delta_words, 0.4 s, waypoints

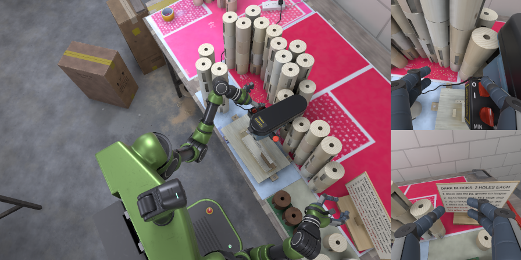R 404 1172 166, 85 43 31, 34 0 -94, 40, tips 0 -29 145, 12 28 147, -12 28 147. L 147 1274 728, 62 70 35, 51 -1 -86, 91, tips 0 55 145, 12 -53 147, -12 -53 146. Base. Camera 2319, -12 91 40, 99 13 0

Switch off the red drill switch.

R right 0 close 1t500500500i500500500m500500500 L left 3 up 7 near 2 tipleft 1 open 1t500500500i500500500m500500500 B500500500
